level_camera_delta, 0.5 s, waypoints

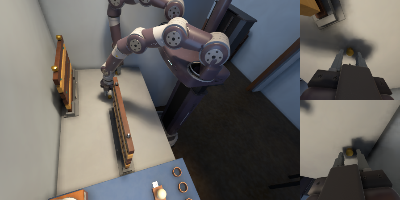R -129 756 891, -1 100 0, -75 0 66, 41. L -138 755 628, 1 100 0, -98 1 21, 41. Base. Camera 1522, 15 76 63, 98 -19 0

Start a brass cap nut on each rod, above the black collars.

R502522499 L500522500500500500500 B500500500
